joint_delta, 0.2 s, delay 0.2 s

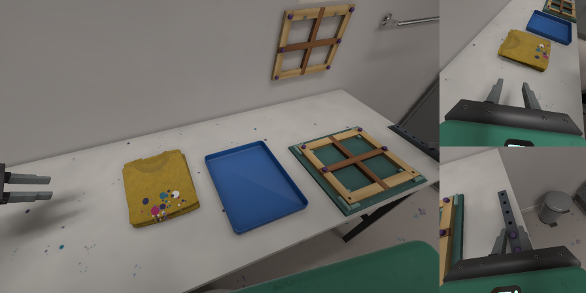R joints 102 91 -131 49 -22 44 -74, 451 -914 45, 70 0 -71, 0 -100 0, 25. L joints 34 88 -42 117 122 -51 126, 487 345 143, 27 -68 -68, -93 -37 1, 43. Torso joints 579. Base. Camera 131 -19 571, 67 -15 -72, -22 -97 0

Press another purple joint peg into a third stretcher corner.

R488492487494535494480500 B500500500
